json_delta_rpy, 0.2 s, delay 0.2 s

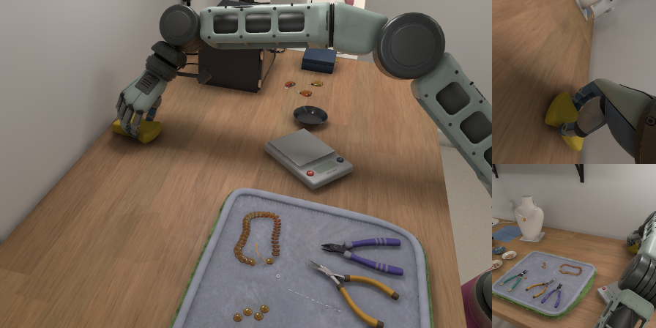R 869 498 22, 26 15 -95, -50 87 0, 34, tips 13 12 105, 18 58 106, 3 58 106, -11 49 102, -23 52 92. Camera 97 733 547, 66 -43 -62, -51 -86 5

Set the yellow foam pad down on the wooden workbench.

{"arm": {"position": {"x": -0.1, "y": 0.2, "z": 0.0}, "grip": 0.54, "thumb": {"thumb_x": -0.3, "thumb_y": -11.9, "thumb_z": 1.9}, "index": {"index_x": 0.1, "index_y": 13.3, "index_z": 1.6}, "middle": {"middle_x": -0.1, "middle_y": 13.9, "middle_z": 1.3}, "ring": {"ring_x": 0.0, "ring_y": 12.2, "ring_z": 2.9}, "little": {"little_x": -2.1, "little_y": 14.0, "little_z": 1.0}}}
